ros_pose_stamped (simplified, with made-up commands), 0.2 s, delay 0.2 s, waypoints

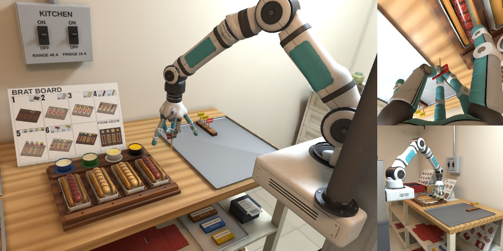R 586 232 140, 0 -1 -100, 100 0 0, 1, tips 0 -6 145, 93 -30 143, 6 8 147, -6 8 147, -95 -31 143. Base. Camera -286 757 688, 74 -51 -44, -53 -84 9
pose: {position: {x: 0.5858, y: 0.2325, z: 0.1405}, orientation: {x: 0.707, y: 0.707, z: -0.003, w: 0.003}}
gripper: {position: 0.0007}
thumb: {thumb_x: 0.0000, thumb_y: -0.0057, thumb_z: 0.1454}
index: {index_x: 0.0926, index_y: -0.0300, index_z: 0.1433}
middle: {middle_x: 0.0059, middle_y: 0.0075, middle_z: 0.1474}
ring: {ring_x: -0.0059, ring_y: 0.0078, ring_z: 0.1474}
little: {little_x: -0.0949, little_y: -0.0306, little_z: 0.1430}
base: {forward: 0.0000, left: 0.0000, turn_left: 0.000}

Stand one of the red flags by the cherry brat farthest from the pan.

pose: {position: {x: 0.5678, y: 0.2818, z: 0.1405}, orientation: {x: 0.704, y: 0.711, z: 0.003, w: 0.000}}
gripper: {position: 0.0000}
thumb: {thumb_x: 0.0000, thumb_y: 0.0091, thumb_z: 0.1355}
index: {index_x: 0.0893, index_y: -0.0289, index_z: 0.1447}
middle: {middle_x: -0.0041, middle_y: -0.0058, middle_z: 0.1367}
ring: {ring_x: 0.0040, ring_y: -0.0055, ring_z: 0.1368}
little: {little_x: -0.0951, little_y: -0.0307, little_z: 0.1429}
base: {forward: 0.0000, left: 0.0001, turn_left: 0.000}
